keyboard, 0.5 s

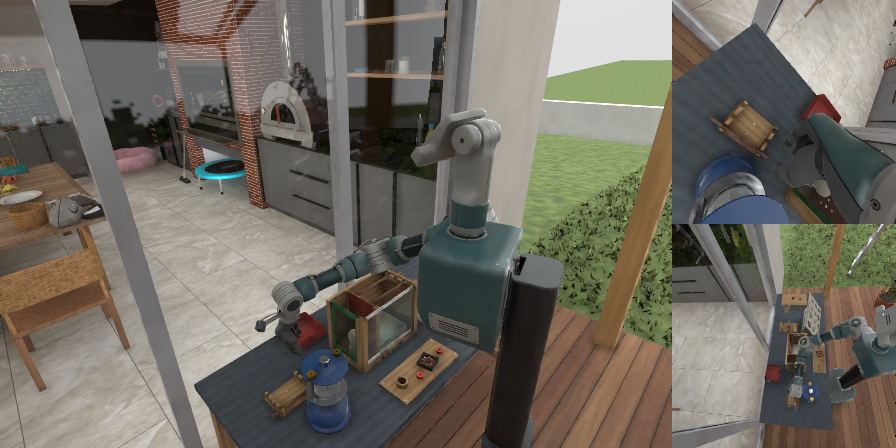R -167 858 905, 39 90 -20, -61 41 67, 7, tips 15 31 125, 15 63 125, 6 44 74, -10 41 65, -22 39 60. Base. Camera 1803, -2 43 90, 100 5 0

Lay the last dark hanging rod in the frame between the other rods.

> a25 f99 s22 k1 q1 l2 x1
